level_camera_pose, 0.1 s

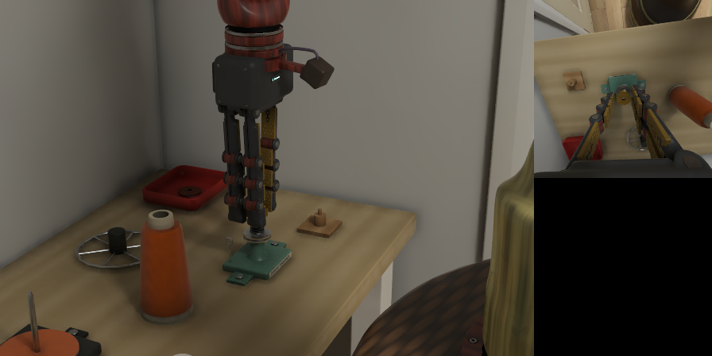R -17 414 949, 0 100 0, -51 0 -86, 33. Base. Camera 496, -1 38 93, 100 1 0
R496604487500600500449500414033 B500500500

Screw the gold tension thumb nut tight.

R496604487500600501504501400033
